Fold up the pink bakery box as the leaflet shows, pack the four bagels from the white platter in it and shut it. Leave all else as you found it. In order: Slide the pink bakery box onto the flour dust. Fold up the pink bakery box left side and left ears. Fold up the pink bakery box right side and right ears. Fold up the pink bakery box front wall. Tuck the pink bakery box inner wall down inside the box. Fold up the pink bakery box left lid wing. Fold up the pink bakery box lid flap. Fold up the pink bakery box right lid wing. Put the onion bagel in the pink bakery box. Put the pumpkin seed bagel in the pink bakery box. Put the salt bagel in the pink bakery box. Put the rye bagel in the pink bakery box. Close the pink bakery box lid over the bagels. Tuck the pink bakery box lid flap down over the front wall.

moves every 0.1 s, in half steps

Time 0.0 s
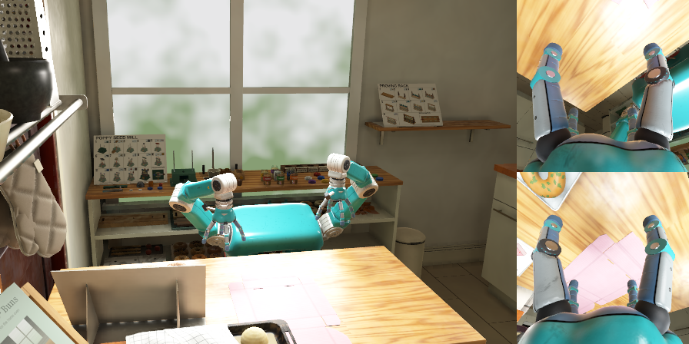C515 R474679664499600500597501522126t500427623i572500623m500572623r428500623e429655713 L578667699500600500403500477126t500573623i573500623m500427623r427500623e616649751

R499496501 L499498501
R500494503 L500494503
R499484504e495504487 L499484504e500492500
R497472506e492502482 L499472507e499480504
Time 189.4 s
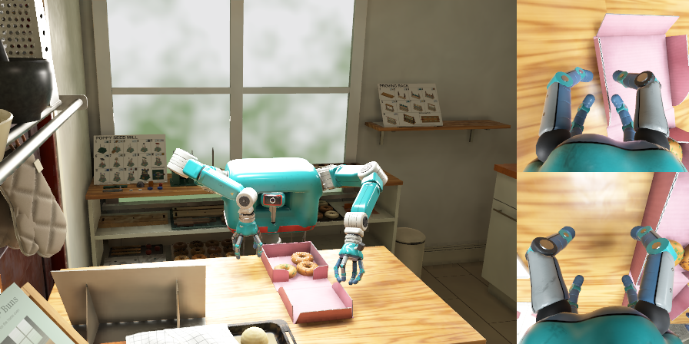C515 R491700685501600501585500447098t500444623i556500624m500555623r444500624e427618709 L582703637481581444445444438042t500528623i527500623m500473623r472500623e619634730

R389500453
R387498451
R389498453e436514531
R389498453e446512529
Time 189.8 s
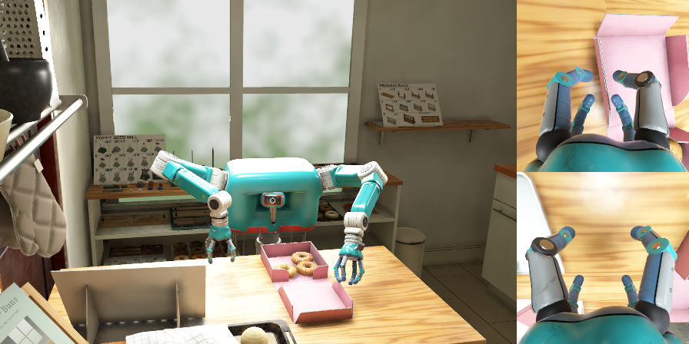C515 R466700674500600500584500446098t500444623i556500624m500555623r444500624e411622715 L582703637481581444445444438042t500528623i527500623m500473623r472500623e619634730

R390498454e453514528
R390500454
R389500453
R389498453
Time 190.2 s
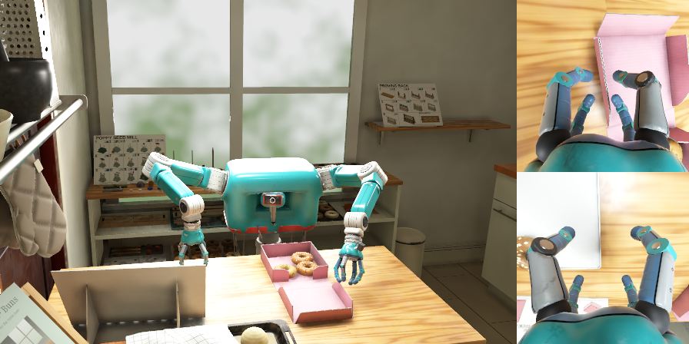C515 R442701664501600500584500446098t500444623i556500624m500555623r444500624e402626721 L582703637481581444445444438042t500528623i527500623m500473623r472500623e619634730

R390498454
R390498454e492514500
R389500453
R392498453
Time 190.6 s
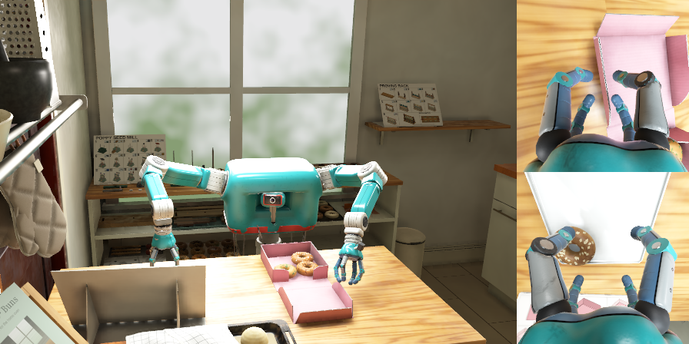C515 R418701653500600500584500446098t500444623i556500624m500555623r444500624e399630721 L582703637481581444445444438042t500528623i527500623m500473623r472500623e619634730

R416500464
R461498483
R491496498
hold
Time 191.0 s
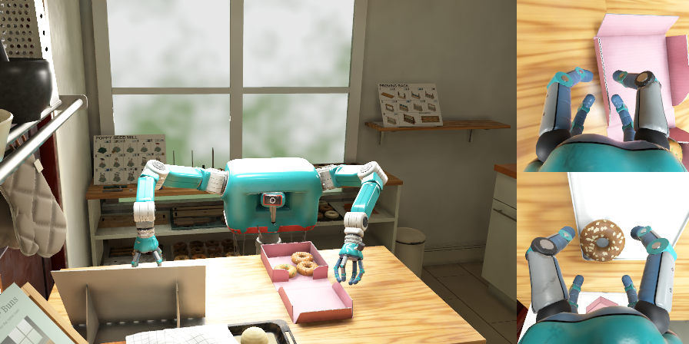C515 R407701648500600500584500446098t500444623i556500624m500555623r444500624e400634719 L582703637481581444445444438042t500528623i527500623m500473623r472500623e619634730

hold
R500524500t500493500i507500500m500507500r493500500 L493512499502494491500
R501548499 L489526498505488480500
R499558499 L483530498506486476500
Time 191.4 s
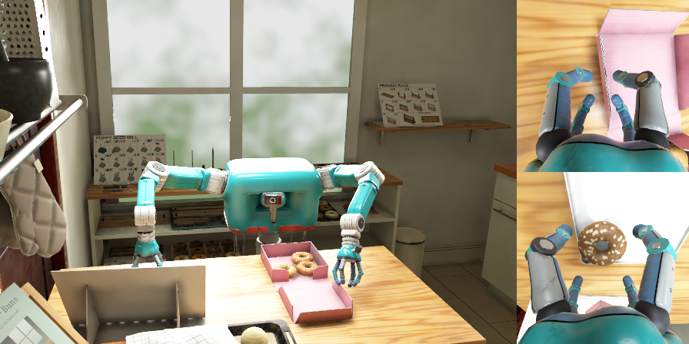C515 R407705648500600500584500446104t500441624i559500624m500558624r441500624e400636718 L581705637486582445444447436042t500528623i527500623m500473623r472500623e614633728

R500552500i502500499e505518488 L486530498505486477500
R501540501500502500500e508510491 L489528498505486477500
R499528501e504512493 L487526499503486479500
R499516501500500500500 L489516501502490486500
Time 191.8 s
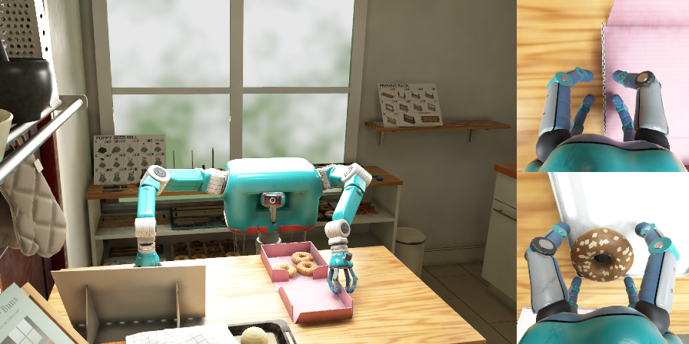C515 R407717648500600500584500445111t500437623i562500623m500562624r437500624e401639716 L579713636509585448443461427042t500528623i527500623m500473623r472500623e600634724

hold
hold
hold
Rt500505500i495500500m500497500r503500500 Lt500496500i496500500m500503500r504500500
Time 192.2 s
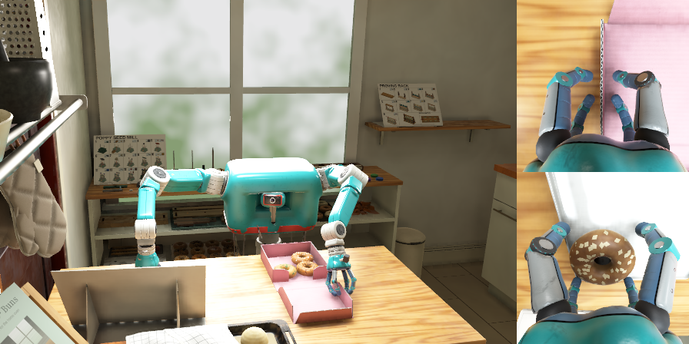C515 R407717648500600500584500446111t500437623i562500623m500562624r437500624e401639716 L578714636512585448444463426042t500528623i527500623m500473623r472500623e598635723

Rt500513500i488500500m500489500r511500500 Lt500495500i495500500m500504500r505500500
Ri488500500 Lt500495500
Ri488500500m500489500r511500500 Lt500495500i495500500m500504500r505500500
Rt500504500i488500500m500489500r511500500 Lt500495500i495500500m500504500r505500500
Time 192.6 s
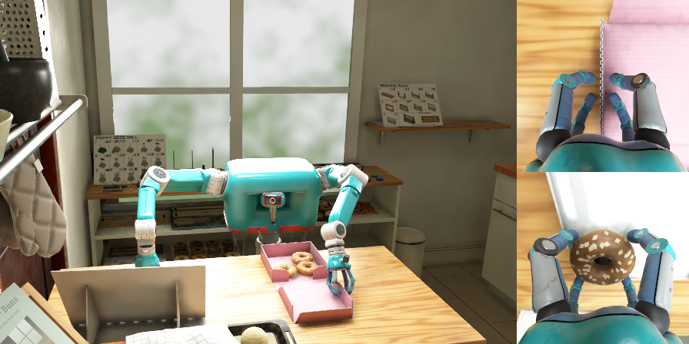C515 R407717648500600500584500446088t500449623i549500623m500551623r448500624e401639716 L578714636512585448444463426031t500521623i522500623m500477623r478500623e598635723

Rt500503500i495500500m500490500r511500500 Lt500495500i495500500m500504500r505500500
Rt500493500i499500500m500499500r500500499 Lt500495500i495500500m500504500r505500500
Rt500499501i493500500m500494500r506500500 Lt500495500i495500500m500504500r505500500
Rt500504500i485500499m500486499r513500499 Lt500495500i495500500m500504500r505500500
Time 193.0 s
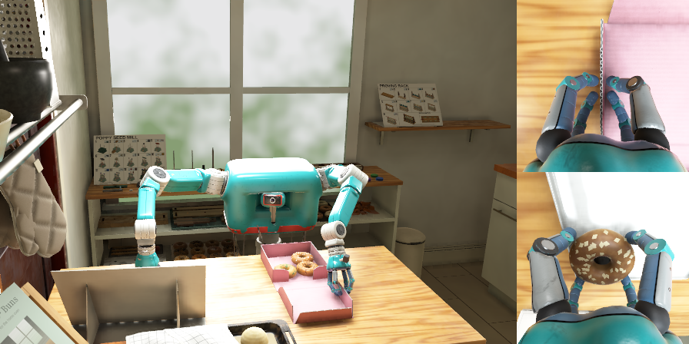C515 R407717648500600500584500446089t500446624i547500623m500549624r451500623e401639716 L578714636512585448444463426021t500515623i517500623m500481623r483500623e598635723

Rt500511500i480500498m500481498r518500499 Lt500495500i495500500m500504500r505500500
Rr518500498 Lt500495500i495500500m500505500r505500500
Rt500507500i482500497 Lt500495500i495500500m500505500r505500500
Lt500495500i495500500m500505500r506500500
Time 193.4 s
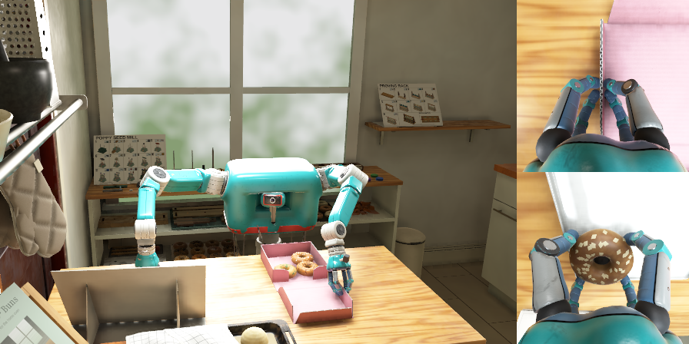C515 R407717648500600500584500446084t500449624i545500623m500547623r452500623e401639716 L578714636512585448444463426010t500510623i512500624m500486623r488500624e598635723

Lt500495500i494500500m500505500r506500500
Lt500500499i499500499m500505500r506500499
Lt500501499m500505500r501500499
Lt500496498i494500497m500503498r505500497
Lt500491496i487500494m500508495r510500494
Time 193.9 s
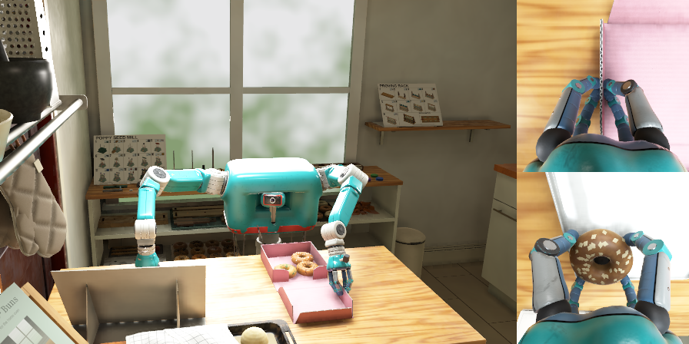C515 R407717648500600500584500446084t500449624i544500623m500547623r453500623e401640716 L578714636512585448444463426005t500509623i511500624m500490623r491500624e598635723

Lt500487494i482500491m500513491r516500491
Lt500487493i481500489m500516490r518500489
Lm500515491
hold
Lm500514492
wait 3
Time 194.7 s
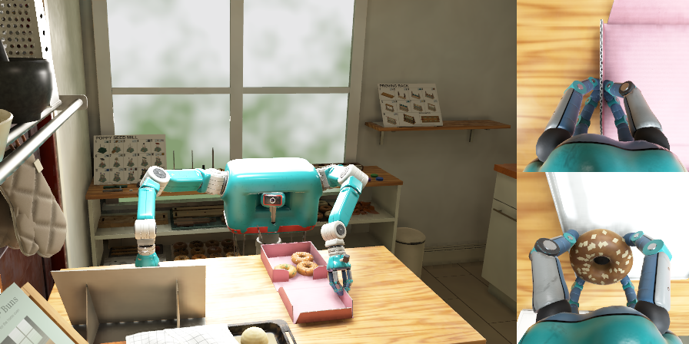C515 R407717648500600500584500446084t500450624i544500623m500547623r453500623e401639716 L578714636512585448444463426002t500507623i509500623m500491622r492500623e598635723

hold
hold
R499494501
R499482501
R500462503
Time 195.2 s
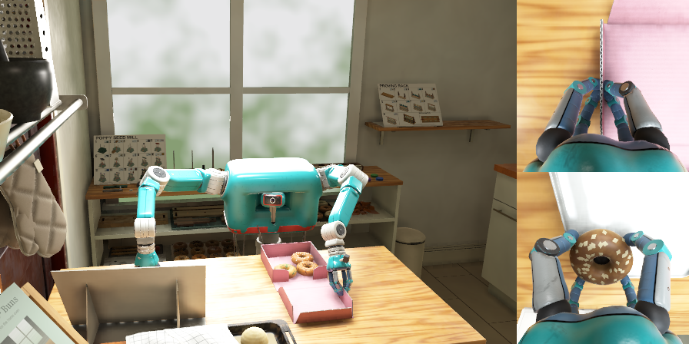C515 R407716648500600500584500446084t500450624i544500623m500547623r453500623e400639717 L578714636512585448444463426002t500507623i509500623m500491622r492500623e598635723

R503424503
R512396508 Li482501490r517501490
R544410523e495454523 Li482501490r517501490
R578442542e495458523 Li482501490r517501490
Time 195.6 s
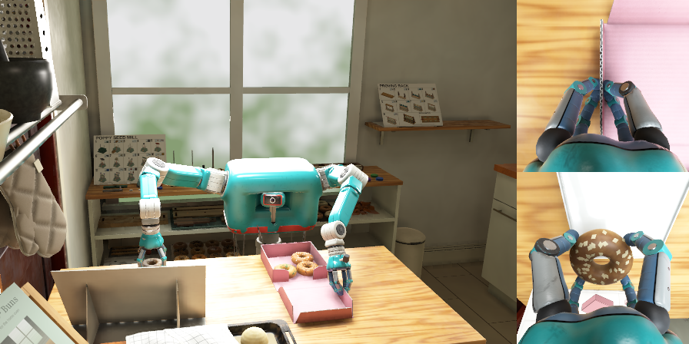C515 R414698651500600500584500446084t500450624i544500623m500547623r453500623e399631721 L578714636512585448444463426003t500507623i509500624m500491622r492500623e598635723

R600472551m499484498e497468519 Li482501489r517501490
R607490554m499484498e502478510 Li482501489r517501490
R612494556m499484498e509480502 Li482502489r517502490
R612496556m499484498e515482495 Li482502490r517502490
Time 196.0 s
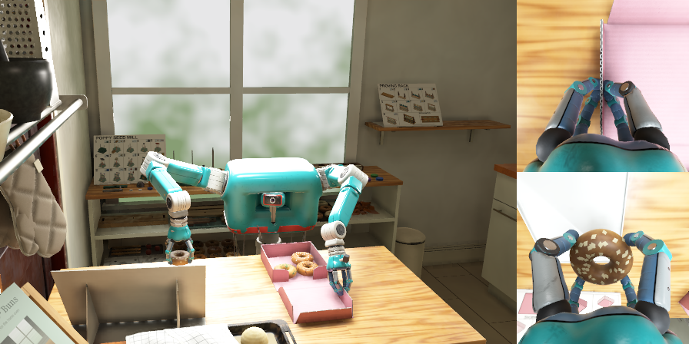C515 R434696661500600500584500446084t500450624i544500623m500547623r453500623e400626723 L578714636512585448444463426003t500507623i509500624m500491622r492500623e598635723

R613494557m499484498e523484486 Li482502490r517502490
R612496556m499484498e530482482 Li482502490r517502490
R610496554m499484498r516501498e540480477 Li482502489r517502489
R612496556m499484498r516501498e548480474 Li482502489r517502489
